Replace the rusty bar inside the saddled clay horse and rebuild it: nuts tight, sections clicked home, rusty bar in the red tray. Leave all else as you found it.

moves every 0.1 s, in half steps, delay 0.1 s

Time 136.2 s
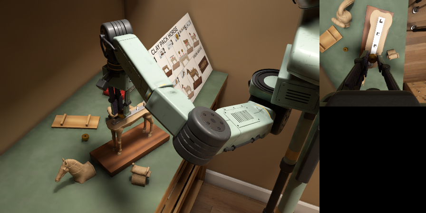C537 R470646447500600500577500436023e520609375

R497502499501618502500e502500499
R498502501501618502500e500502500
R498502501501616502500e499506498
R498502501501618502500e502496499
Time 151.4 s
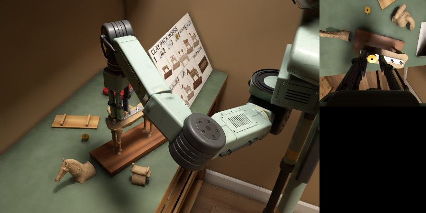C537 R470647447500600500551500586032e518612375

R499500498500392500500
R499500498500384500500e525454501
R500500500500384500500
R500498500500382500500e514472502
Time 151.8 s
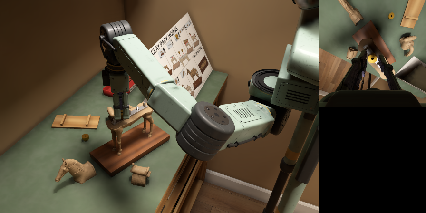C537 R470647447500600500474500597032e522605375

R500498500500384500500e506492499
R500500500500382500500e499504498
R500500500500382500500e499506498
R500500500500384500500e502498499
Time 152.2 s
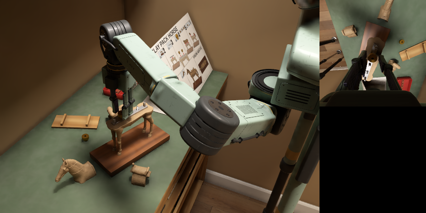C537 R470647447500600500408500540032e523601376

R499500498498380501500e499502498
R500500500498384501500e502496499
R500500500500384500500e502500499
R502500499500384500500e502500499
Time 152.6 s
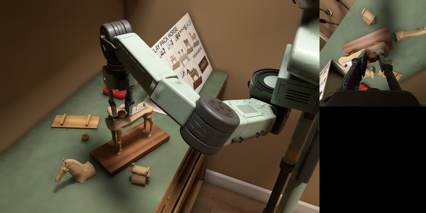C537 R470647447500600500411500454032e523601376

R500500500500382500500e502500499
R500500500500380500500e500502500
R500500500500380500500e503496501
R500500500500382500500e500500500
